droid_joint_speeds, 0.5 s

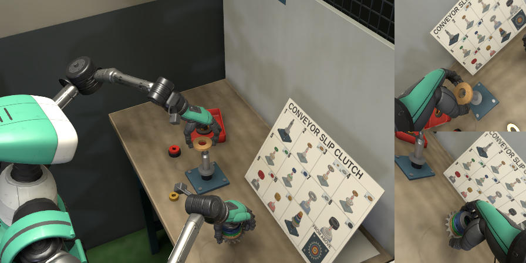R joints 108 74 -82 116 -99 65 -155, 544 -248 71, 0 0 -100, 94 34 0, 70, tips 15 6 125, 21 91 125, 4 90 126, -12 84 122, -28 86 109. L joints 127 30 -90 94 80 -77 56, 587 22 163, -2 0 -100, -98 19 2, 53, tips 16 -14 124, 24 -81 125, 6 -81 125, -10 -43 56, -22 -42 51. Torso joints 146. Base. Camera 179 -1015 1117, 28 72 -63, 91 -40 -6

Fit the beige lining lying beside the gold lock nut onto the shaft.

[0.00, 0.00, 0.00, 0.00, 0.00, 0.00, 0.00, 0.43, 0.000, 0.000, 0.000, 0.000, 0.000, 0.000, 0.000, 0.000, 0.000, 0.000, 0.000, 0.000, 0.000, 0.000, 0.000, -0.01, -0.01, 0.00, -0.04, -0.01, 0.00, 0.00, 0.61, 0.000, 0.000, 0.000, 0.000, 0.000, 0.000, 0.000, 0.000, 0.000, 0.000, 0.000, 0.000, 0.000, 0.000, 0.000, 0.000, 0.000, 0.000, 0.000]
